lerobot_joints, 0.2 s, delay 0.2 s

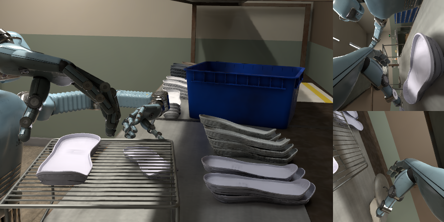R joints 144 103 -99 68 101 -72 -37, 540 -539 1273, 18 -44 -88, 95 31 4, 108, tips 16 23 127, 24 155 127, 6 155 127, -11 157 122, -28 156 103. L joints 66 75 -49 82 -13 77 40, 535 143 1045, 55 -65 -53, 63 74 -25, 108, tips 16 -23 126, 25 -155 127, 6 -155 127, -11 -156 122, -28 -156 103. Torso joints 303. Camera 779 -1121 1459, -14 96 -24, 99 14 2
{"right_j1.pos": 143.5, "right_j2.pos": 102.9, "right_j3.pos": -98.6, "right_j4.pos": 67.6, "right_j5.pos": 100.9, "right_j6.pos": -72.5, "right_j7.pos": -37.1, "right_grip.pos": 100, "right_thumb_x.pos": 15.8, "right_thumb_y.pos": 23.2, "right_thumb_z.pos": 126.5, "right_index_x.pos": 24.4, "right_index_y.pos": 155.2, "right_index_z.pos": 127.0, "right_middle_x.pos": 6.5, "right_middle_y.pos": 155.3, "right_middle_z.pos": 127.4, "right_ring_x.pos": -11.4, "right_ring_y.pos": 156.6, "right_ring_z.pos": 121.9, "right_little_x.pos": -27.9, "right_little_y.pos": 155.6, "right_little_z.pos": 102.8, "left_j1.pos": 65.8, "left_j2.pos": 75.5, "left_j3.pos": -49.0, "left_j4.pos": 81.6, "left_j5.pos": -13.4, "left_j6.pos": 76.5, "left_j7.pos": 40.3, "left_grip.pos": 100, "left_thumb_x.pos": 16.1, "left_thumb_y.pos": -22.9, "left_thumb_z.pos": 126.3, "left_index_x.pos": 24.9, "left_index_y.pos": -155.2, "left_index_z.pos": 127.3, "left_middle_x.pos": 6.5, "left_middle_y.pos": -155.1, "left_middle_z.pos": 127.3, "left_ring_x.pos": -11.3, "left_ring_y.pos": -155.9, "left_ring_z.pos": 122.4, "left_little_x.pos": -27.9, "left_little_y.pos": -155.7, "left_little_z.pos": 103.1, "t1.pos": 302.6}

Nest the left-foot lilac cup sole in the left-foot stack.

{"right_j1.pos": 143.6, "right_j2.pos": 103.0, "right_j3.pos": -98.6, "right_j4.pos": 67.7, "right_j5.pos": 100.8, "right_j6.pos": -72.5, "right_j7.pos": -37.0, "right_grip.pos": 100, "right_thumb_x.pos": 15.7, "right_thumb_y.pos": 23.2, "right_thumb_z.pos": 126.5, "right_index_x.pos": 24.3, "right_index_y.pos": 155.0, "right_index_z.pos": 127.1, "right_middle_x.pos": 6.5, "right_middle_y.pos": 155.3, "right_middle_z.pos": 127.5, "right_ring_x.pos": -11.4, "right_ring_y.pos": 156.6, "right_ring_z.pos": 121.8, "right_little_x.pos": -27.9, "right_little_y.pos": 156.3, "right_little_z.pos": 103.5, "left_j1.pos": 72.4, "left_j2.pos": 71.9, "left_j3.pos": -51.8, "left_j4.pos": 72.7, "left_j5.pos": -22.7, "left_j6.pos": 93.5, "left_j7.pos": 35.6, "left_grip.pos": 100, "left_thumb_x.pos": 16.1, "left_thumb_y.pos": -22.9, "left_thumb_z.pos": 126.3, "left_index_x.pos": 24.9, "left_index_y.pos": -155.3, "left_index_z.pos": 127.3, "left_middle_x.pos": 6.5, "left_middle_y.pos": -155.1, "left_middle_z.pos": 127.3, "left_ring_x.pos": -11.3, "left_ring_y.pos": -155.8, "left_ring_z.pos": 122.4, "left_little_x.pos": -28.0, "left_little_y.pos": -155.7, "left_little_z.pos": 103.1, "t1.pos": 302.6}
